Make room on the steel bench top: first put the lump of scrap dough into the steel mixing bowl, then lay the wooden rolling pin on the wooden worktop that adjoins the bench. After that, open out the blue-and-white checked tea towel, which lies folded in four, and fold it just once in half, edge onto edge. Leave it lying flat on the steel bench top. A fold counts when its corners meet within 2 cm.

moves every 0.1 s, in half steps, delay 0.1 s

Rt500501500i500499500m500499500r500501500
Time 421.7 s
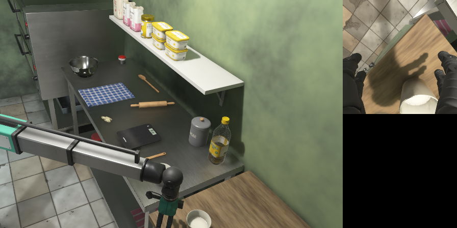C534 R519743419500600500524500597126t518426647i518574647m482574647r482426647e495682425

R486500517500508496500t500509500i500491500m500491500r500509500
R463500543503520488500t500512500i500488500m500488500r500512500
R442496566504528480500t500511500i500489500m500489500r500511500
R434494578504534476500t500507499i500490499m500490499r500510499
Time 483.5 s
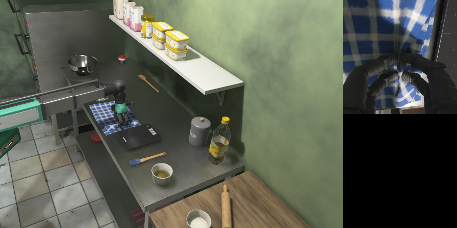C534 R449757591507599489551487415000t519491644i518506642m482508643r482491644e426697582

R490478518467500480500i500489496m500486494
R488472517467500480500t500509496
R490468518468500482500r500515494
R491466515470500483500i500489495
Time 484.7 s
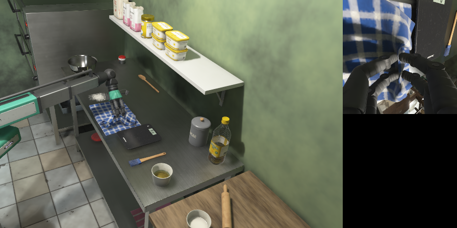C534 R446746596531580449541440431000t519491645i518506644m482508645r482491645e411697609

Rr500516493
hold
Rt500511495
Ri500487494
R494492507497500497500
R486478522487500491500
R479464536477500484500
R474452545470500478500
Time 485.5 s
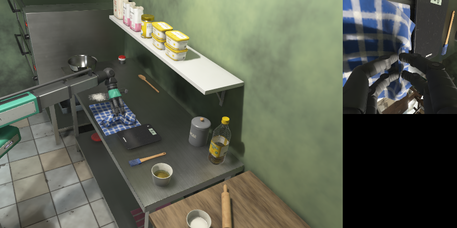C534 R445743598534577445539436434000t519491645i518506644m482508645r482492645e408696612

R473448543470500478500
R477452537475498483500
R485464524483498488500
R492482512493500494500
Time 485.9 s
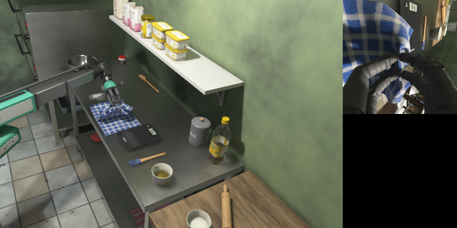C534 R440732607544558432529419450000t519491645i518506644m482508645r482492645e399697628

hold
hold
hold
hold
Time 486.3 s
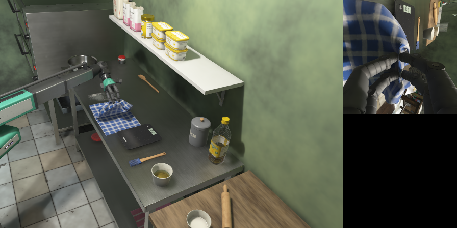C534 R439730608546554430527416452000t519491645i518506644m482508645r482492645e397697631

hold
R500498500500500500500
hold
R500500500
R499498503
R487486519498496490500
R472474541494494481500
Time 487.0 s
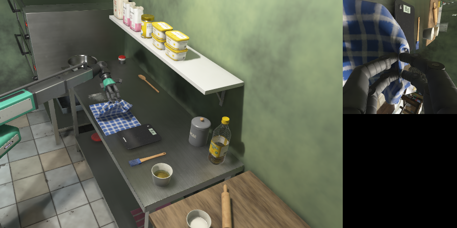C534 R439729609547554430526416453000t519491645i518506644m482508645r482492645e397697631

R459468560494492476500
R456466573496490476500
R451470577497490479500
R449478580502492484500
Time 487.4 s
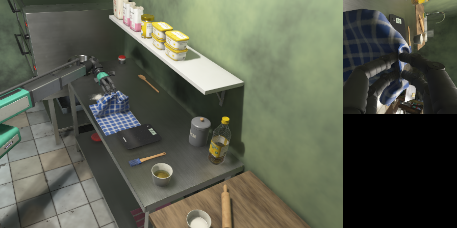C534 R430722623560542432514410458000t519491645i518506644m482508645r482492645e384697641

R449486580503492488500
R449492580504492489500
R451500581507492490500
R451504581508492494500
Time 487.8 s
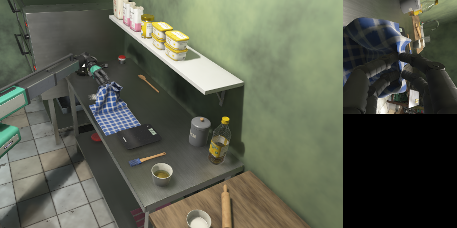C534 R419719641568538437508411455000t519491645i518506644m482508645r482492645e370696655

R449508580511494495500
R449510580514494498500
R451514581515492500500
R452518579515492500500
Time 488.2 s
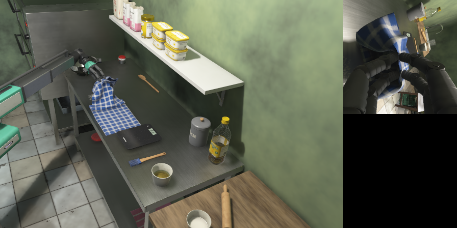C534 R407722660572541444508415448000t519491645i518506644m482508645r482492645e357697669

R451522577516492502500
R452524579518492505500
R451526577519492507500
R455532575518494510500
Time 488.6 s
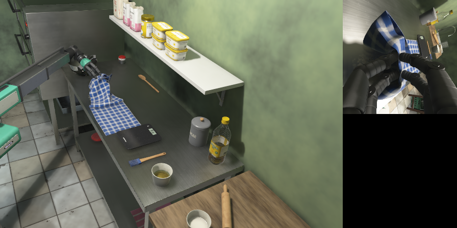C534 R397726678574549454513423438000t519491645i518506644m482508645r482492645e346697680

R456540573520494515500
R458546572522494519500
R460546567522496521500
R462548566521496523500
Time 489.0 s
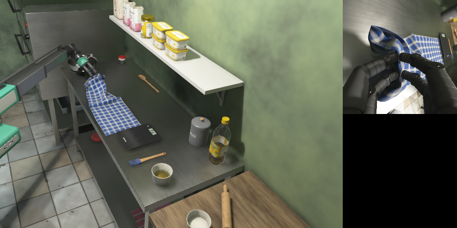C534 R387736694569563466524435428000t519491645i518506644m482508645r482492645e340697690

R469538552519496522500
R477526537516496515500
R489514518508498507500
R496506506
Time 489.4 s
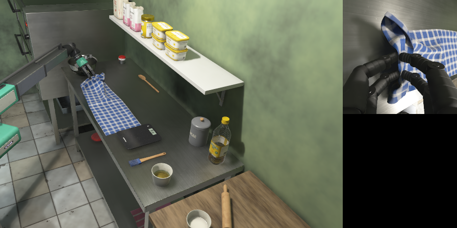C534 R380743705561576477534449421000t519491645i518506644m482508645r482492645e338696695

R500502500501500502500
hold
hold
hold
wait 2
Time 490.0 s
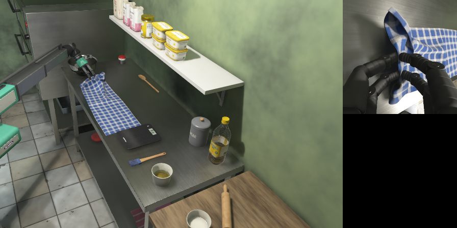C534 R380744705560576477534449421000t519491645i518506644m482508645r482492645e338697695

hold
R500500500502500499500
R495500504510496498500
R491500509515494495500
R490498507519492494500
R493498508520492495500
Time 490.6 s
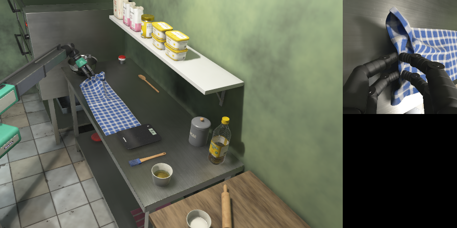C534 R379744706562577483535454419000t519491645i518506644m482508645r482491645e336697692

R495498504
hold
hold
hold
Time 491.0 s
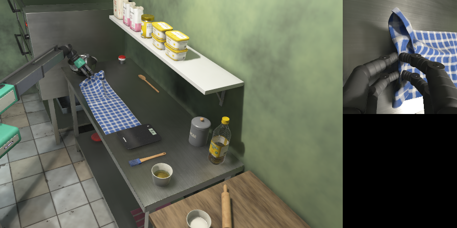C534 R378744708564576492537460416000t519491645i518506644m482508645r482491645e334697688

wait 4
Rt500507497i500491496m500488494r500512494
Rt500497500i500504500m500501499r500499499
Rt500487501i500516502m500514501r500487501
Rt500485502i500519503m500517502r500484502
Rm500515502r500485502
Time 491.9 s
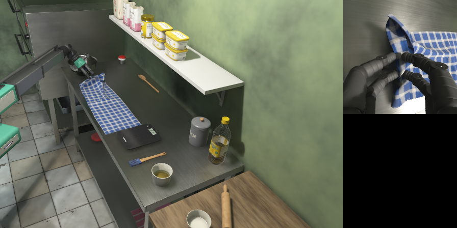C534 R378744707564576492537460416016t519483646i518514645m482515645r482485645e334697688

Rm500507501r500493501
hold
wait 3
R500496500
R500486500e499486498
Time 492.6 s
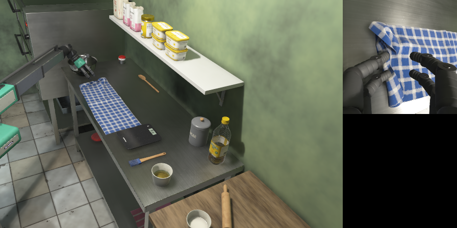C534 R378744707564576492537460416034t519475647i518525647m482525647r482475647e334697688

R500474500e499474498
R500468500e497468499
R500472500e497472499
R500486500
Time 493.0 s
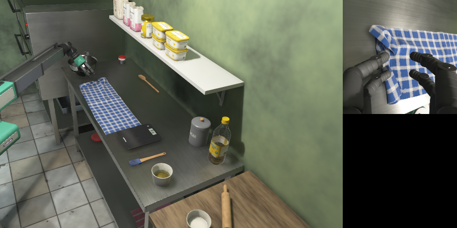C534 R378739707564576492537460416034t519475647i518525647m482525647r482475647e334692688

hold
hold
R506506493504484505500t500492500i500507500m500508500r500492500
R511512486507470510500t500484500i500516500m500516500r500484500
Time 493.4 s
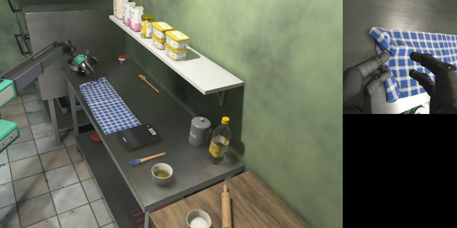C534 R378737708564576492537460416034t519475647i518525647m482525647r482475647e334690688

R512514479508460512500t500477500i500523500m500523500r500477500
R513512481509456511500t500475500i500526500m500526500r500474500
R515506480512454508500t500481499i500521499m500521499r500479499
R516500482514454507500i500512499
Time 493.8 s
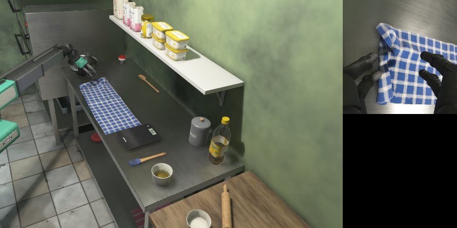C534 R380740705557581514562468428081t519451648i518548647m482548647r482452647e340690672

R515494480514454502500
R517490479513454501500i500502500m500502500r500498500
R516494482510452502500
R516500486502452504500
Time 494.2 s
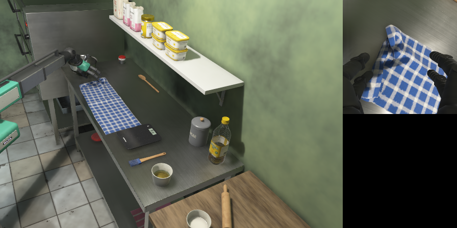C534 R384739701545579540584476452103t519441646i518559646m482560646r482440646e349690652

R517510488494454505500
R513518490486456508500
R512522492483456512500
R513520494484454514500
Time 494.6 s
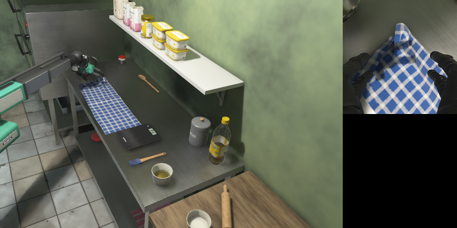C534 R386741698525583550597480485104t519441646i518560646m482560646r482440647e362690644

R513516494488454512500
R512510492491454513500
R512506492493454514500
R512502492495456513500
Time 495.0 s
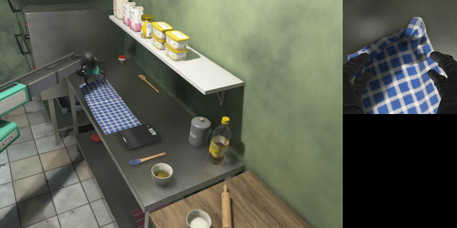C534 R388745697499589546597490521104t519440646i518560646m482560647r482440647e378690646

R512500492497460512500
R509496496499468512500
R505496498501482506500
hold
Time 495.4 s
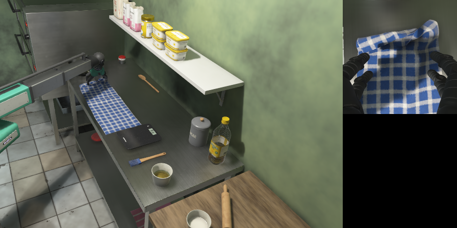C534 R390744695477588541587499549104t519440646i518560646m482560647r482440647e392690648

hold
hold
R501502502
R500510500e501510502
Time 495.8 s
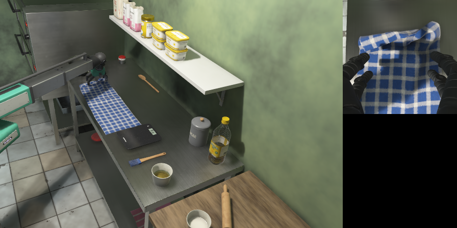C534 R390744695476588541586500552104t519440646i518560646m482560647r482440647e393690648

R500526500e501526502
R500540500e501538502
R500546500e501542502
R500540500e501540502
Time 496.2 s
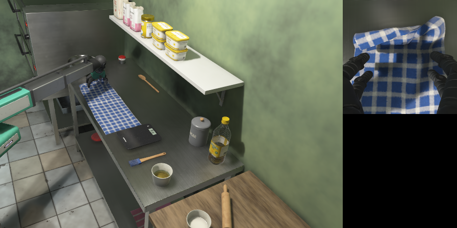C534 R390751695476588541586500551104t519440646i518560646m482560647r482440647e393695648

R500524500e501524502
hold
hold
hold
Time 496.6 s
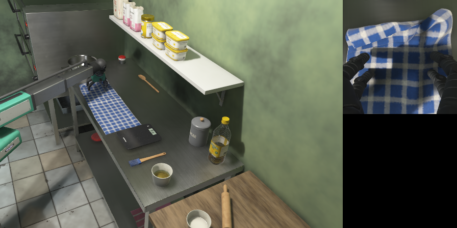C534 R390755695476588541586500551104t519440646i518560646m482560647r482440647e393701648

R490500518
R482500532
R476500539
R476500539
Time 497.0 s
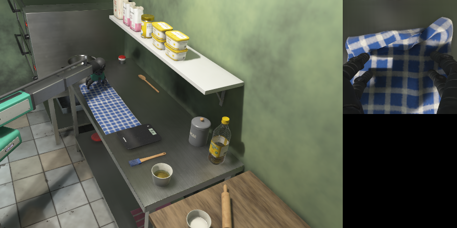C534 R387755700476588541586500551104t519440646i518560646m482560647r482440647e391701652

R476500539
R476500539
R478500539
R481500535
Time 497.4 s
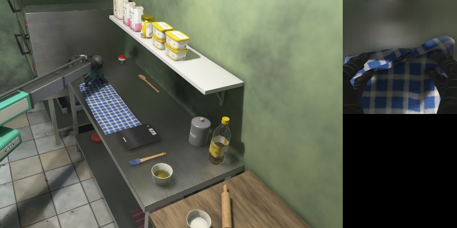C534 R382755709476588540586500551104t519440646i518560646m482560647r482440647e386701660

R488500521
hold
hold
hold
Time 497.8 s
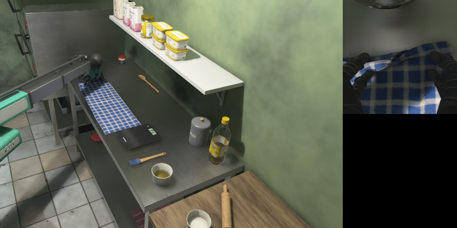C534 R380755712476588540586500551104t519440646i518560646m482560647r482440647e384701665

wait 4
R491500515
R483500530
R477500537
R479500536
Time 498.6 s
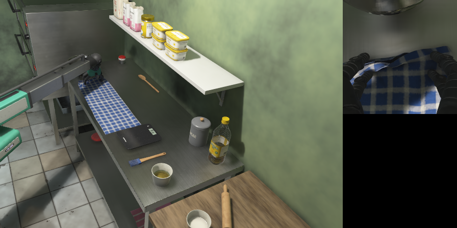C534 R378755715476588541586500552104t519440646i518560646m482560647r482440647e383701668

R479500536
R480500533
R489500518
hold
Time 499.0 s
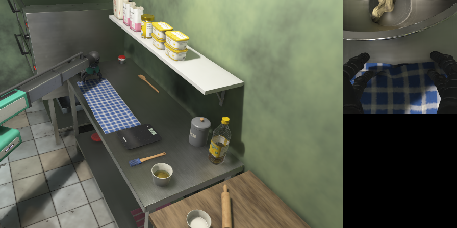C534 R373755723476588540586500551104t519440646i518560646m482560647r482440647e379701675

R500500500
hold
R500500500
R499498498501500502500t500505500i500495500m500496500r500504500
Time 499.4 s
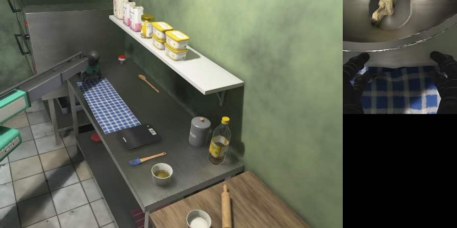C534 R373755724476588541586500551104t519440646i518560646m482560647r482440647e378701676

R502488495511498504500t500513500i500488500m500488500r500512500
R504478489521498508500i500488500m500488500r500512500
R502464481530496508500i500488500m500488500r500512500
R498458477536492506500t500503500i500488500m500488500r500512500
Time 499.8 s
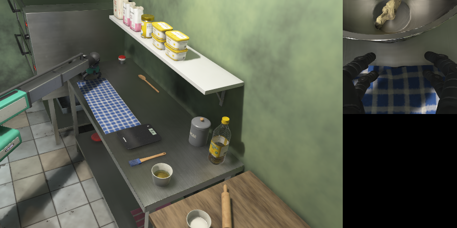C534 R373751723472582549585498552081t519452646i518549646m482549646r482451647e380701671

R489462472534488493500t500503500i500488500m500488500r500512500
R481472467531486481500t500505500i500488500m500488500r500512500
R474478466528486474500t500508500i500488500m500488500r500512500
R474480466526486471500t500511500i500495500m500494500r500506500
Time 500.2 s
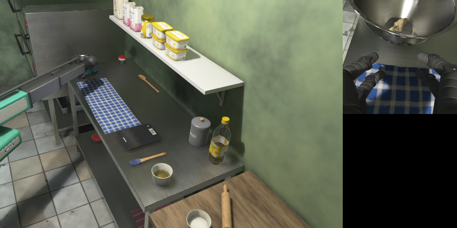C534 R370744716472570566579477557062t519457646i518535646m482535647r482465647e378701655

R473486470521486469500t500512500i500495500m500495500r500505500
R472490473517486466500t500504500i500499500m500499500r500502500
R471498480511488462500t500506499i500486497m500486497r500514497
R472504486506492460500t500503500i500498500m500497500r500502500
